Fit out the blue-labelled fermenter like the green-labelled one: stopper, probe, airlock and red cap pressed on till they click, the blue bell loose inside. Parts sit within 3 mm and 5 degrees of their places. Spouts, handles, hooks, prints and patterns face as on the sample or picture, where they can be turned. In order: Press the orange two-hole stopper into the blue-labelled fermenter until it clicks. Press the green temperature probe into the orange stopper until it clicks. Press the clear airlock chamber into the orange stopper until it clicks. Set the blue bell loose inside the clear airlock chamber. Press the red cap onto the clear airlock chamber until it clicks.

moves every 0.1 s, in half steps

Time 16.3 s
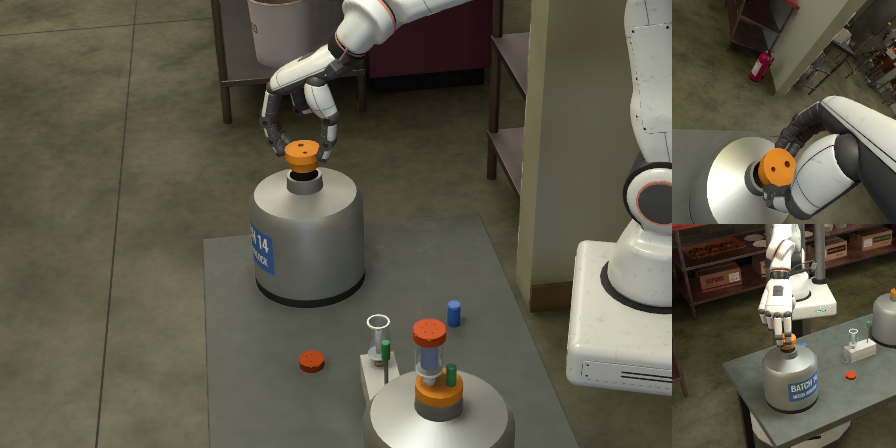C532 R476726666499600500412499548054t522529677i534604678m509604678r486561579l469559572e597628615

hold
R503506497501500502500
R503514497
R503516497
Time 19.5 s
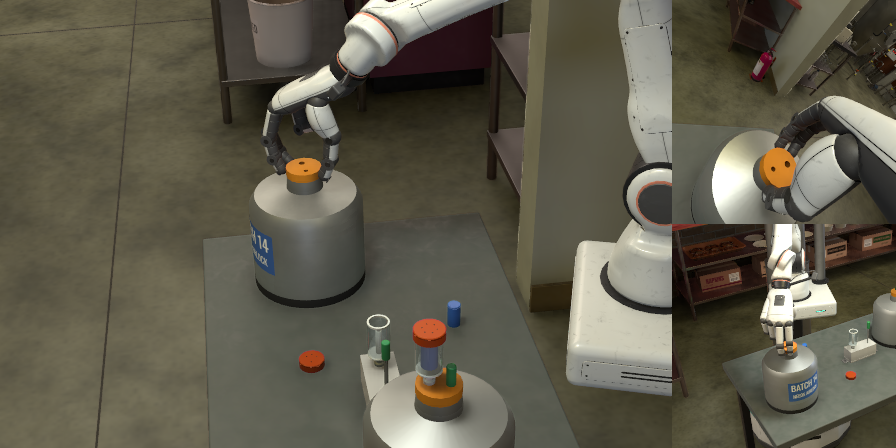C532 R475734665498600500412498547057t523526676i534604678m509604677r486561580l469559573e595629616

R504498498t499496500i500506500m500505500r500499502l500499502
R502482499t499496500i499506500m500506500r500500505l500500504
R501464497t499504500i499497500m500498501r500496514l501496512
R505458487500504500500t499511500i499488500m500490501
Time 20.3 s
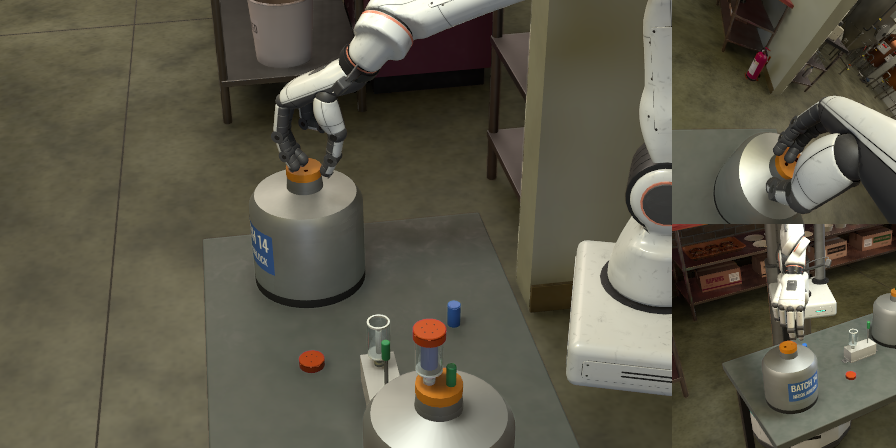C532 R480726650498600500416498554033t521540676i533594678m509594678r486557594l470555585e605627610

R533502402499510498500t500502500i500497500m500497500
R533504402499512498500i500499500m500498500r500500499
R532504400499512498500t501510498i500496499m500495498r500500497l500501497
R532504400499510498500t499500500i501500500m500499500r500500499l500501500
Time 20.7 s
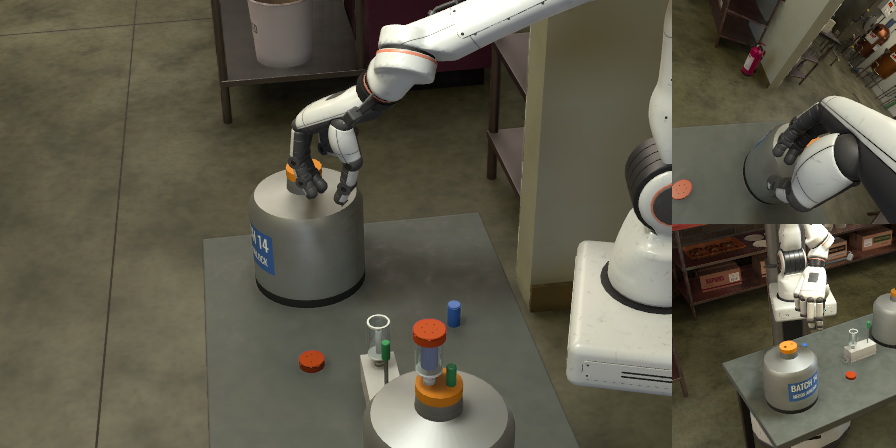C532 R487726628497600501421497561024t522545676i533590677m508589677r486557592l469556583e614626607

R534504399498510496500t500506499i500496499m500496499r500500499l501500499
R534504399498512496500t499497501i500501501m500502501r500500502l501500501
R532504400498512496500t500498501
R532506400497510497500l500500501
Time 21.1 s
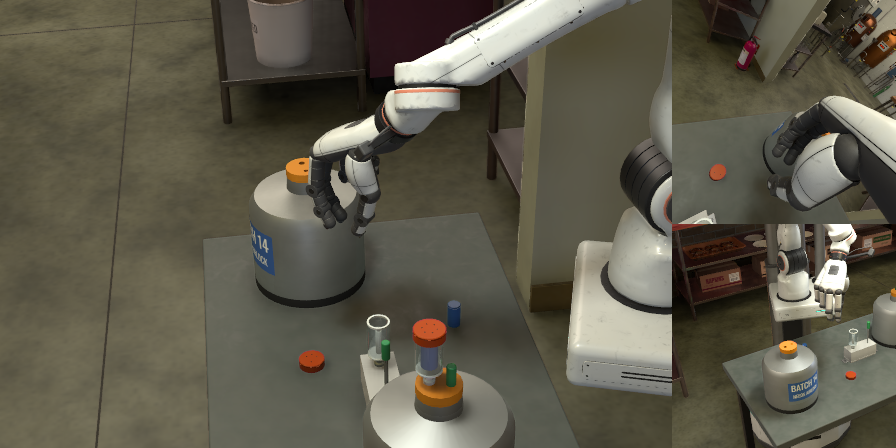C532 R494727606498600501427498568027t521543677i534591678m509591678r486557594l470556584e618627608

R532508400497510497500
R532510400498510496500
R530512401498510496500
R531518403497512497500
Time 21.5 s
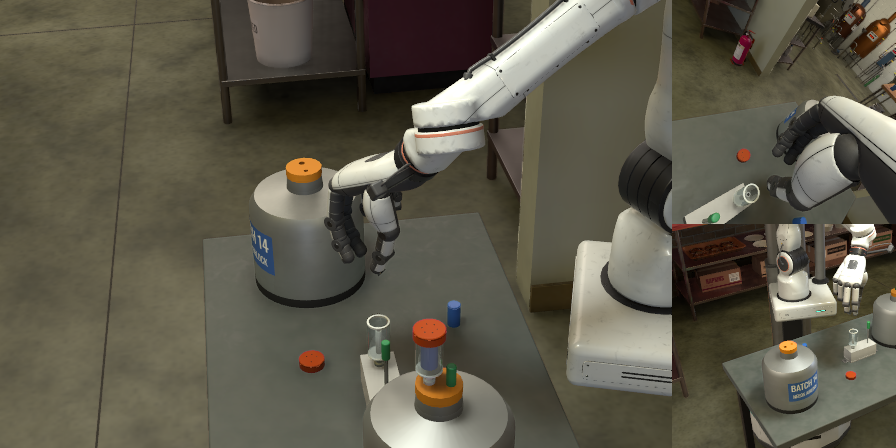C532 R501729584498600501433498574028t521542677i534591678m508591678r486557594l470556585e614626607

R532526404497512497500
R528538417497510497500
R523548436496508495500
R513548464497506497500
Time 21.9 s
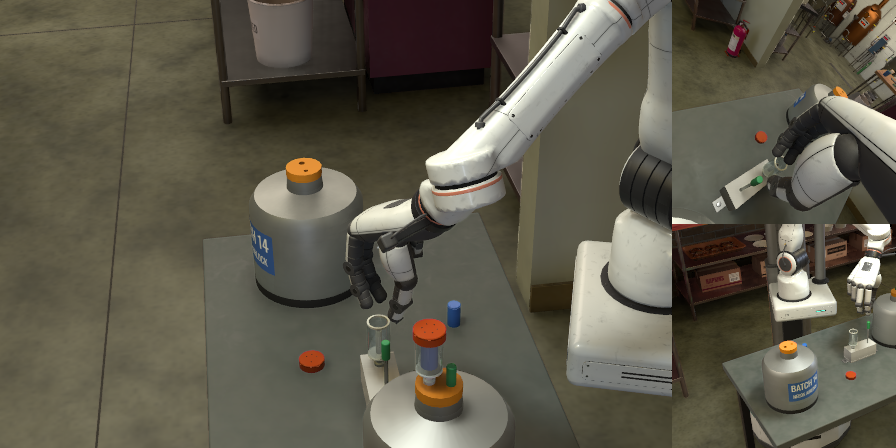C532 R507738567499600501439499579028t521542677i534591678m509591678r486557594l470556585e606627601

R504538490498504496500
R501522502
R501506502497500499500
hold
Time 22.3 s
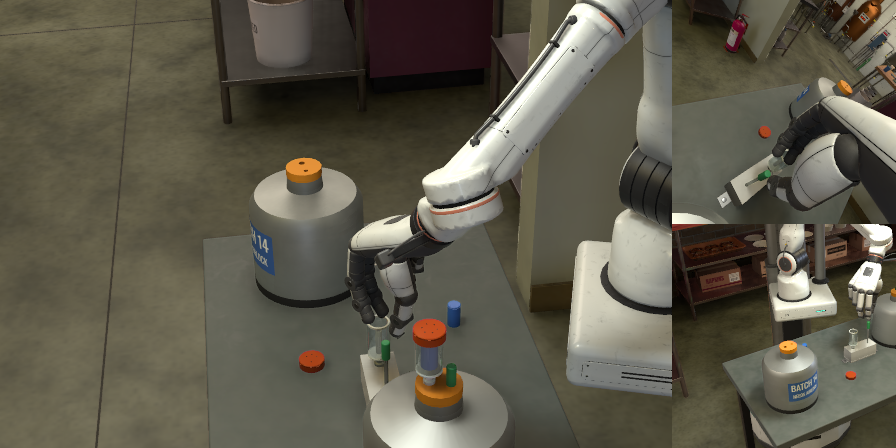C532 R507742567500600500440500580028t521542677i534591678m508591678r486557594l470556585e603628598

hold
R503514497503500503500t500504500i500496500m500497500
R504528494507500506500t500505500i500494500m500495500
R503538497t500501500i500498500m500499500
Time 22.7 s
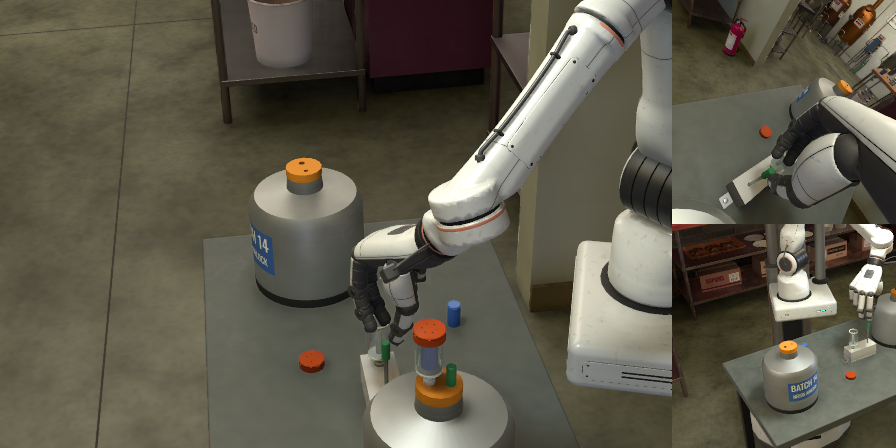C532 R507746566498600503440496580020t521546677i534587679m508587678r486557594l470556585e601628596

R503542501t500505499i500497499m500498499r500500498l500500499
R503538503t500502500i500496500m500498500r500500499l501500500
R503528503t500504500i500494500m500496500r500500501
R501512502t500503500i500495500m500496500r500500501l500500501
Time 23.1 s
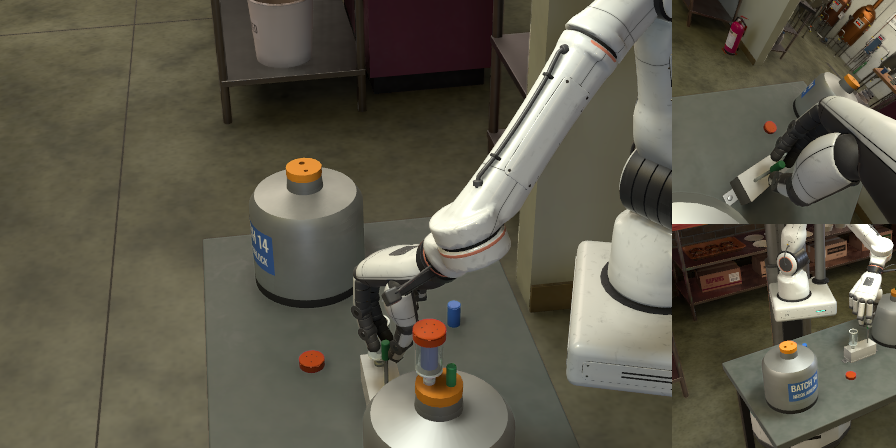C532 R507754566498600503440496580013t522549677i534582678m508585678r486557594l470556585e597629593

Rt500504500i500494500m500496500
Rt500504500i500494500m500496500
Rt500504500i500494499m500496500
Rt500502500i500497499m500496500
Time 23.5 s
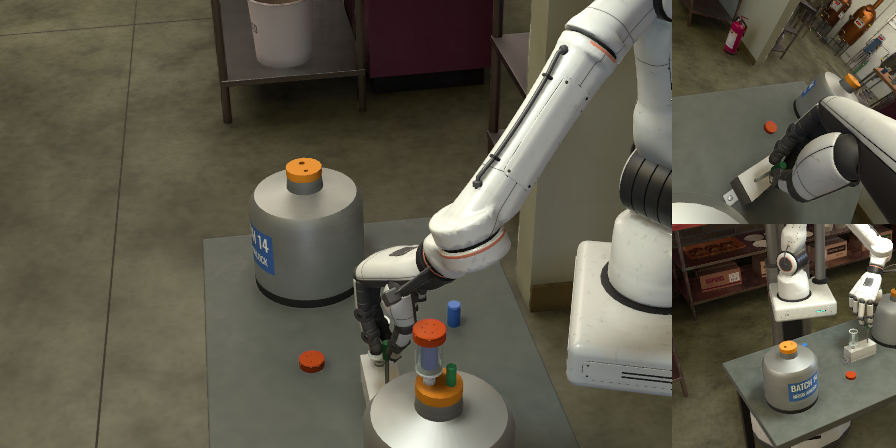C532 R507754566497600503440496580004t521552677i534576678m508580678r486557594l469556585e597629593

Rt500499500i500499500m500496501
Rm500499500
Rt501505499i499498499r500500499l501500499
Rt500507499r500500496l501500496
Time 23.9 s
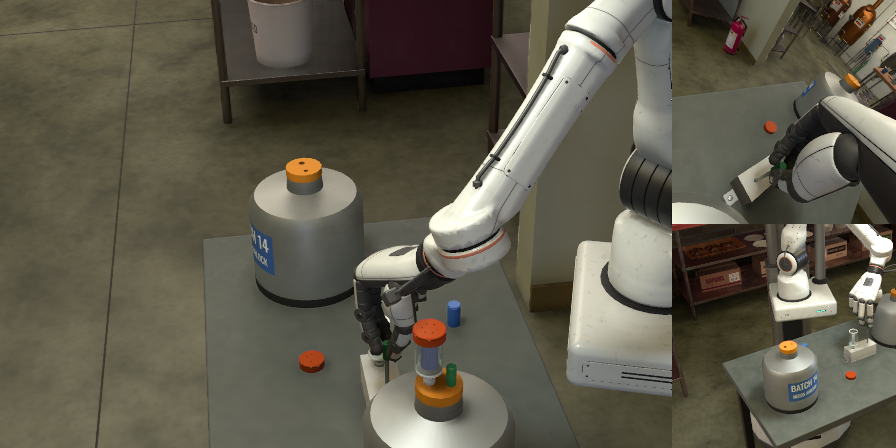C532 R507754566497600503440496580003t521553677i534576678m508579678r486557593l470556584e597629593

Ri499498499
Rt500504499i499497499m500498499r500500496l500500496
Rr500501497l500501497
Rr500501497
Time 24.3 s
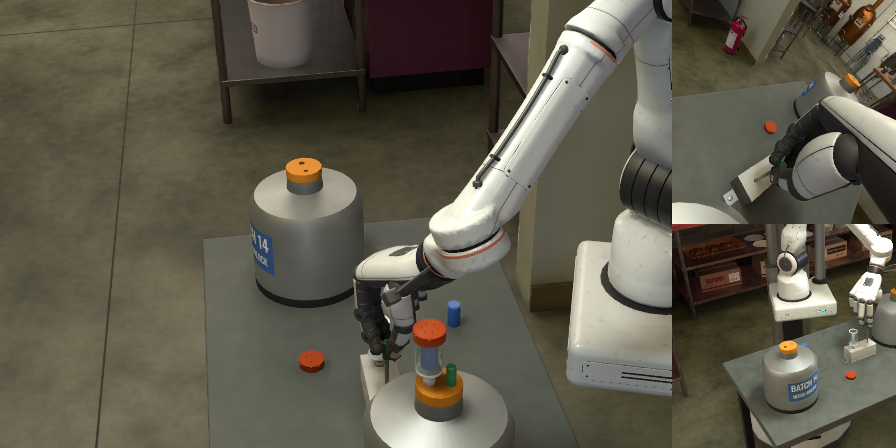C532 R507754566498600503440496580003t521554677i534576678m509579678r486557588l470556579e597629593

R499500503
hold
hold
hold
R503480501
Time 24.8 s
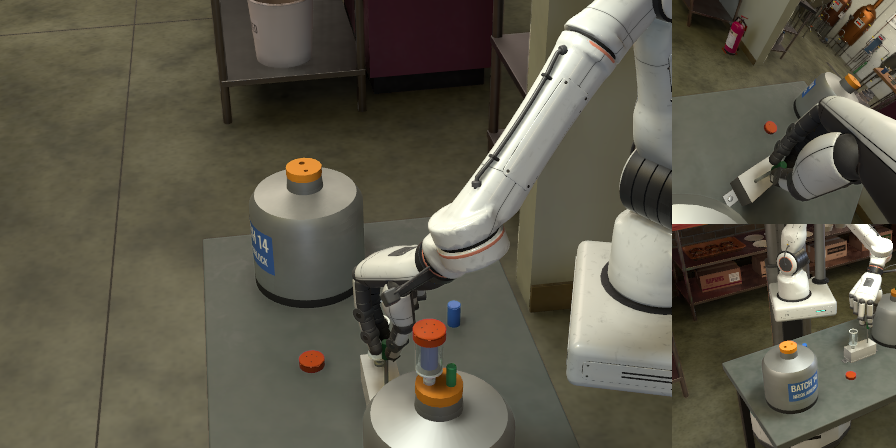C532 R507754566498600503440496580003t521554677i534576678m509579678r486558587l470557579e597629593

R503462501r499501499l500500499
R501448502
R498444505
R489444520502502499500
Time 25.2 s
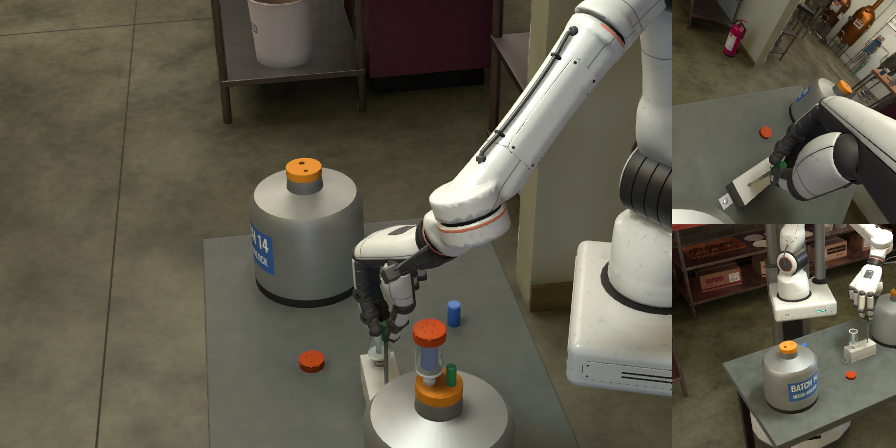C532 R507744566497600503440496580003t521554677i534576678m509579678r486558586l469557578e602628597

R475446539502506499500
R459448558500508500500r500500499
R450450573500510500500t501504499
R446452579500510500500
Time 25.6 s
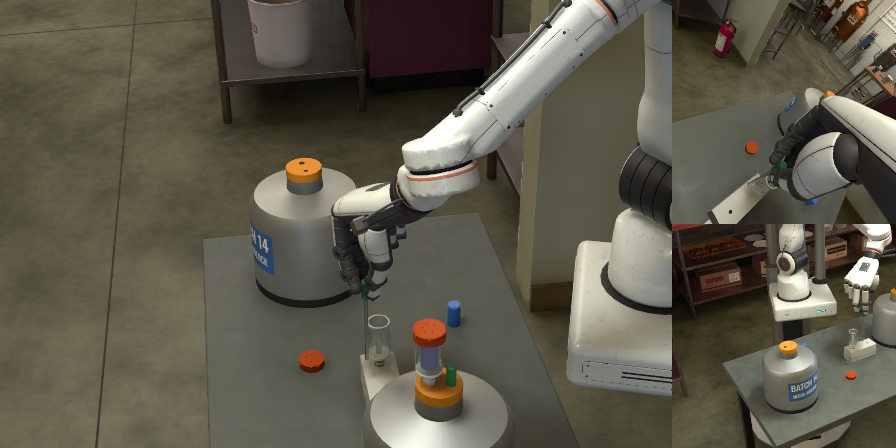C532 R499732578498600503445497583003t521554677i534576678m509579678r486558586l469557578e603627600

R445452581503508501500
R448452584503508501500t501505498r500501499l501501499
R451452585503510501500m500497498
R456452588503510501500r500501498
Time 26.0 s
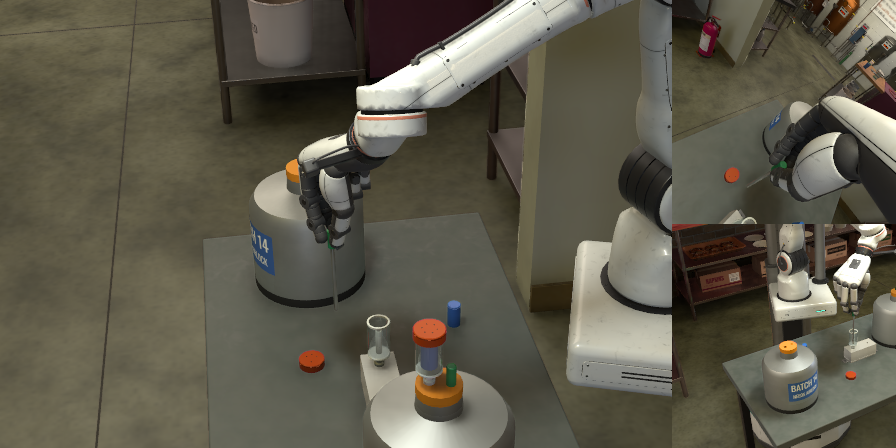C532 R487721596499600503450497587002t521554676i534576678m509579678r486559585l470558577e601628602

R461454590501510502500l500500499
R467452592501510502500
R472452594503510501500
R479452595503510501500
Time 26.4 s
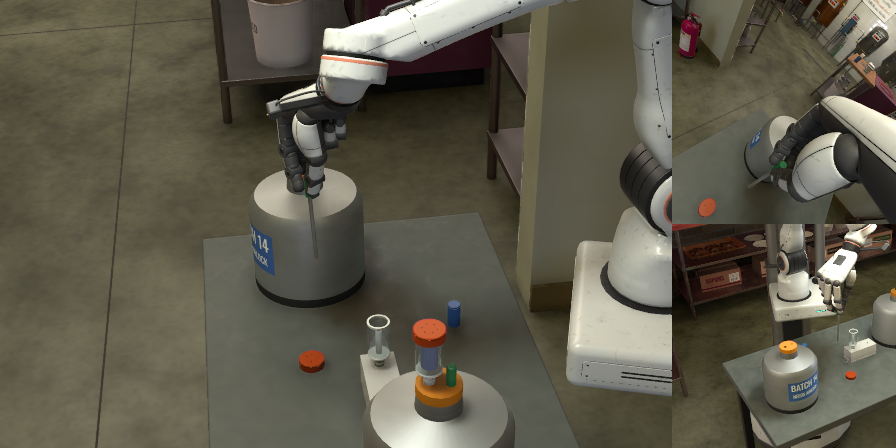C532 R479711616500600503457497590002t521554676i534576678m509578677r486559584l469558576e598628604

R486452597503510501500
R491452599503508501500t500504499m500498499l501500500
R496454599503508501500
R499456598503510501500t500505499
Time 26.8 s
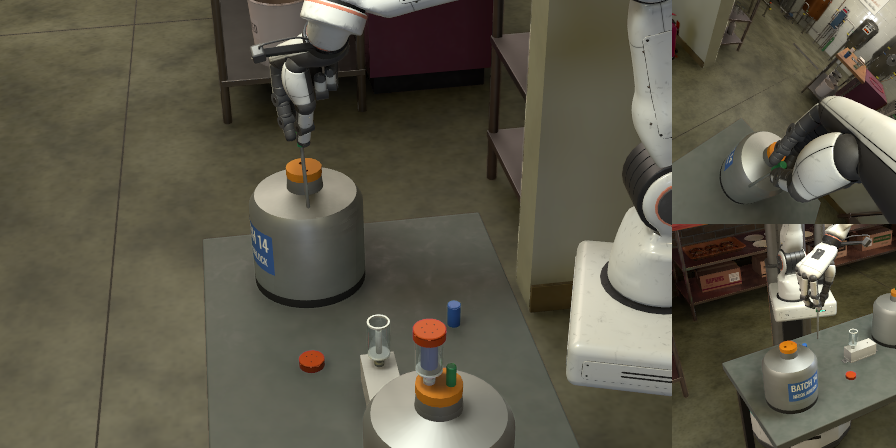C532 R477701637500600503463497593003t521553676i534576678m509578677r486559584l469558576e597628607

R499456598503510501500
R500462593502508499500
R500472584502508499500
R500498552503506501500
